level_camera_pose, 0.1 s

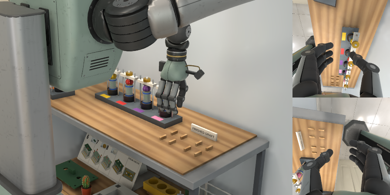R 90 519 1276, -2 100 -4, -57 -4 -82, 44, tips 0 -32 145, 23 29 146, 0 30 147, -23 29 146. L -186 497 1832, -1 100 -1, 73 2 68, 44, tips 0 31 145, 23 -29 146, 0 -30 147, -23 -29 146. Base. Camera 1578, 0 36 93, 100 -1 0
R522630569498600496443496418044t500500500i500500500m500500500r500500500 L453624708499600499573502568044t500500500i500500500m500500500r500500500 B500500500

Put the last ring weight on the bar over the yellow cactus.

Ri500499500 L447621702498600497573503568044m500499500
